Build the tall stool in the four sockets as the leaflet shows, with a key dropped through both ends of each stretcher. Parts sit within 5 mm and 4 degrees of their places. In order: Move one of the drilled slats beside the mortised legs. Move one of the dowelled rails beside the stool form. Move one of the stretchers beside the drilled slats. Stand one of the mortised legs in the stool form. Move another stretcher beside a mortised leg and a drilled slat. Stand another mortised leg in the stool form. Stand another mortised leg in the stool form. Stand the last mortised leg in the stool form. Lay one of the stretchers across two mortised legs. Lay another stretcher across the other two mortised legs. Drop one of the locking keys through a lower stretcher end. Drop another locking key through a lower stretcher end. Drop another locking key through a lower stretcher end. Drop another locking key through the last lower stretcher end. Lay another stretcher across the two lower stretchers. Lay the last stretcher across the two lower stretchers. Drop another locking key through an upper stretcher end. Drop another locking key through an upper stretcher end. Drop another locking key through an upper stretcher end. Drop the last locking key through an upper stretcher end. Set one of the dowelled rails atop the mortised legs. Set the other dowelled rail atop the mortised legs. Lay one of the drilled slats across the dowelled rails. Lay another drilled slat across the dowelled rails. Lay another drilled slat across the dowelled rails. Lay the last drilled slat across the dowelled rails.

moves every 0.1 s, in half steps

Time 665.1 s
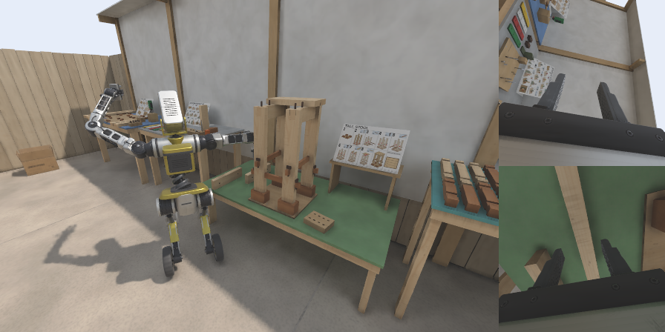C522 R513677701500600500577500436059e495603634 L248517679479494598500400494052e257567571

R500572500
R502570500
R502570500
R500570502
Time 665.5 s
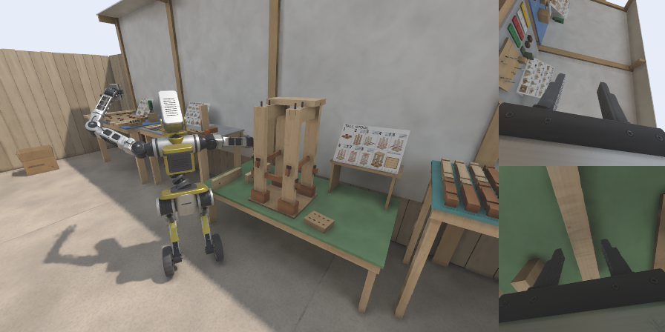C522 R513693701500600500577500436059e492613637 L248517679479494598500400494052e257567571

R500568502
R502564500
R502552500
R500538500
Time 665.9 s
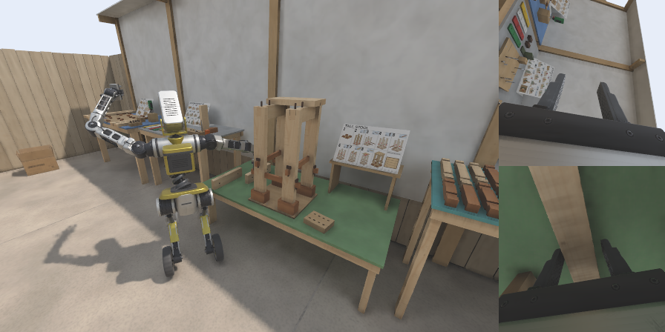C522 R513706701500600500577500436059e488623640 L248517679479494598500400494052e257567571

R500524500
R500518500
hold
hold
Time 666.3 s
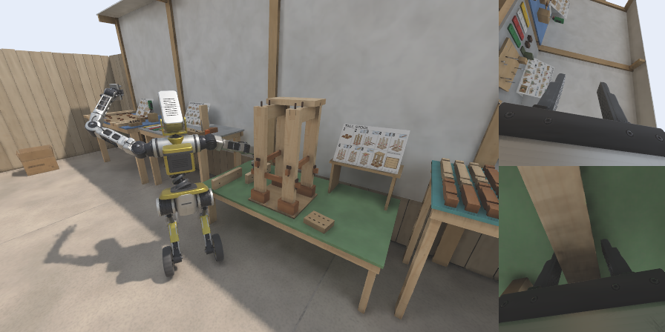C522 R513710701500600500577500436059e486626642 L248517679479494598500400494052e257567571

hold
R500500500
R500500500502500500460
R500500500502500500460
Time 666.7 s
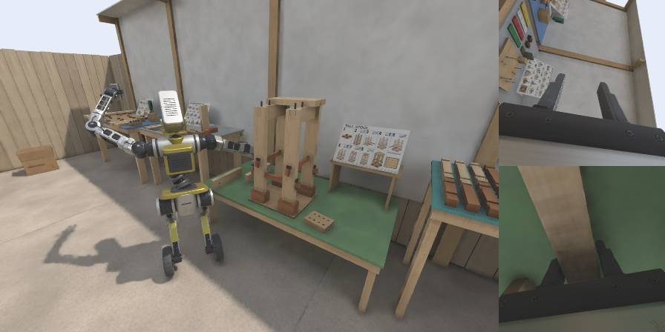C522 R513710701500600500577500436037e486626641 L248517679479494598500400494052e257567571

R500500500500500500460
R500500502500500500490
R500498502500500500490
R500488502500500500490
R500476500
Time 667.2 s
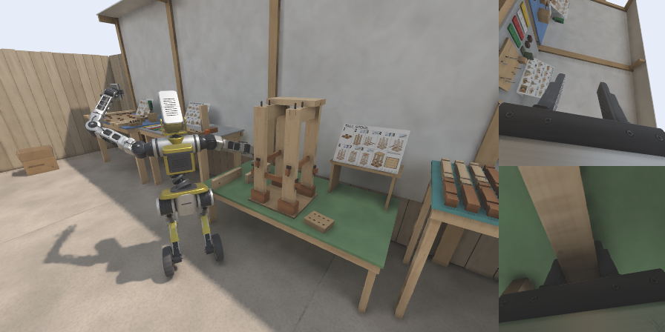C522 R513710702500600500577500436038e486626641 L248517679479494598500400494052e257567571

R502462500
R502458500
R502466502
hold
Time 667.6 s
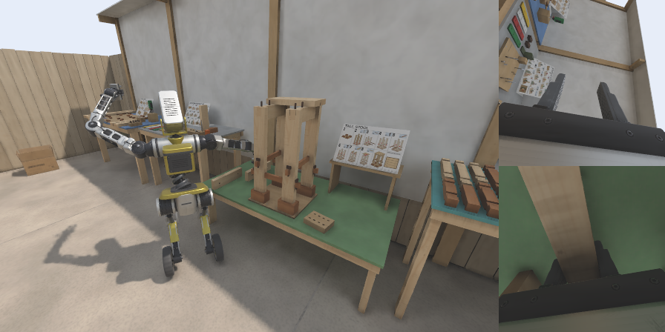C522 R513703701500600500577500436038e489621639 L248517679479494598500400494052e257567571

hold
hold
R500496500
R502492502
R509474511506500500500
